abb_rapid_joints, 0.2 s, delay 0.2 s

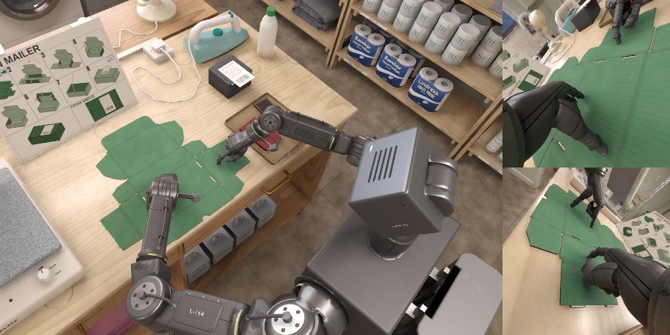R joints 32 37 -36 82 73 -58 -40, 560 -189 860, 5 8 -100, 56 82 10, 0, tips 28 66 79, 24 96 98, 5 34 54, -8 32 50, -18 32 46. L joints 59 26 -76 77 56 -47 12, 597 44 871, 1 0 -100, -76 65 -1, 60, tips 12 10 103, 13 -90 104, 5 -37 62, -9 -33 56, -18 -32 51. Torso joints 777. Base. Camera 80 405 1945, 32 -46 -83, -74 -66 9
T_ROB_R: MoveAbsJ [32.5,37.0,-35.9,82.2,72.8,-58.0,-40.5], vmax, fine, tool0;
T_ROB_R: g_MoveTo 0.0;
T_ROB_R: Set_thumb [27.7,65.9,79.5];
T_ROB_R: Set_index [24.2,96.0,97.9];
T_ROB_R: Set_middle [4.7,33.8,54.0];
T_ROB_R: Set_ring [-8.1,31.9,49.5];
T_ROB_R: Set_little [-18.3,31.6,45.8];
T_ROB_L: MoveAbsJ [58.9,25.8,-75.9,77.0,55.5,-46.6,11.7], vmax, fine, tool0;
T_ROB_L: g_MoveTo 60.4;
T_ROB_L: Set_thumb [11.5,10.0,103.3];
T_ROB_L: Set_index [12.7,-89.5,103.6];
T_ROB_L: Set_middle [5.4,-36.5,62.4];
T_ROB_L: Set_ring [-8.5,-33.3,56.0];
T_ROB_L: Set_little [-17.9,-32.4,50.7];
Set_torso [777.4];
Set_base [0.0,0.0,0.0];

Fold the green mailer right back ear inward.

T_ROB_R: MoveAbsJ [24.6,42.5,-35.5,96.6,68.5,-56.1,-31.5], vmax, fine, tool0;
T_ROB_R: Set_thumb [27.6,65.9,79.4];
T_ROB_R: Set_index [25.2,93.0,99.9];
T_ROB_R: Set_middle [4.7,33.8,53.9];
T_ROB_R: Set_ring [-8.1,32.0,49.4];
T_ROB_R: Set_little [-17.7,31.7,46.2];
T_ROB_L: MoveAbsJ [54.7,33.2,-75.9,92.1,47.9,-49.4,20.8], vmax, fine, tool0;
T_ROB_L: g_MoveTo 61.2;
T_ROB_L: Set_thumb [14.3,10.0,103.5];
T_ROB_L: Set_index [13.6,-91.1,103.4];
T_ROB_L: Set_middle [5.4,-37.0,62.4];
T_ROB_L: Set_ring [-8.4,-33.2,56.4];
T_ROB_L: Set_little [-17.6,-32.4,50.6];
Set_base [0.0,-0.1,0.0];
